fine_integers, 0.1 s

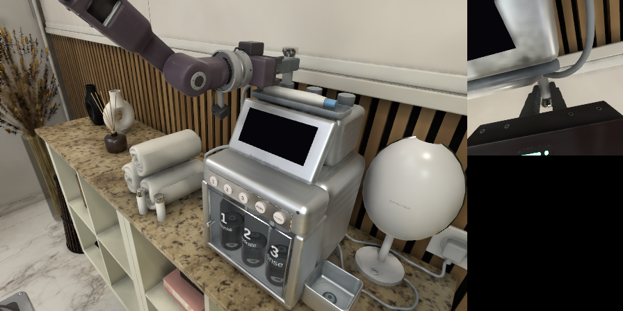R 720 -19 407, 100 -5 -3, 5 100 0, 22. Camera 202 -343 504, 65 59 -47, 68 -73 2
71981,-1929,40655,452,16019,-373,2154

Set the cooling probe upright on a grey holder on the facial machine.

72018,-1957,40233,446,16023,-377,105
